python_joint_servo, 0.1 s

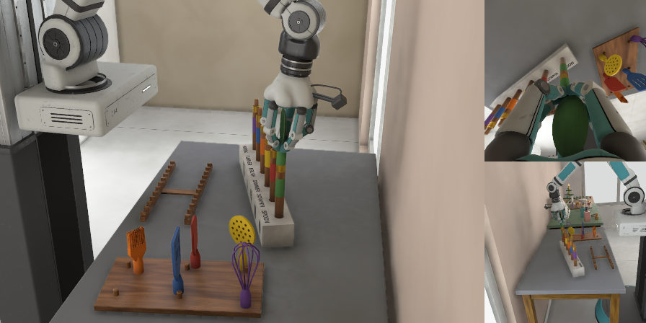R joints 8 25 105 -3 57 153, 541 -79 218, -13 -3 -99, -93 -35 13, 2, tips 0 -7 141, 11 0 144, 5 9 143, -5 9 144, -10 -1 144. Torso joints 664. Base. Camera 723 -1165 669, -22 89 -41, 97 24 0
arm.servo_j([0.141, 0.436, 1.827, -0.054, 1.002, 2.677])
arm.gripper.move(0.002)
arm.move_thumb(0.000, -0.007, 0.141)
arm.move_index(0.011, 0.000, 0.144)
arm.move_middle(0.005, 0.009, 0.143)
arm.move_ring(-0.005, 0.009, 0.144)
arm.move_little(-0.010, -0.001, 0.144)
torso.move(0.664)
base.move(0.000, 0.000, 0.000)

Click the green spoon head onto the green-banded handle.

arm.servo_j([0.141, 0.447, 1.837, -0.055, 0.998, 2.679])
arm.gripper.move(0.012)
arm.move_thumb(0.000, 0.007, 0.133)
arm.move_index(-0.017, 0.006, 0.123)
arm.move_middle(-0.009, -0.013, 0.124)
arm.move_ring(0.010, -0.014, 0.123)
arm.move_little(0.016, 0.005, 0.123)
torso.move(0.662)
